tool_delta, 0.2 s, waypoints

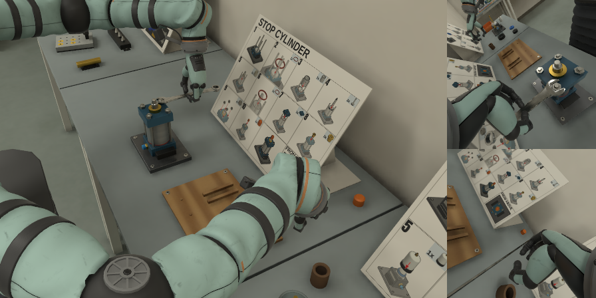R 149 579 494, 0 100 0, 67 0 74, 6, tips 15 26 91, 15 53 92, 6 36 62. L -92 567 893, -31 93 18, -49 -32 81, 3, tips 14 -27 91, 16 -47 91, 5 -38 53. Camera 687, 0 64 77, 100 0 0

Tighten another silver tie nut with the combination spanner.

R500499500500500500501t500499500m500500500 L502495499499497507497t501494497i500504498m500500500
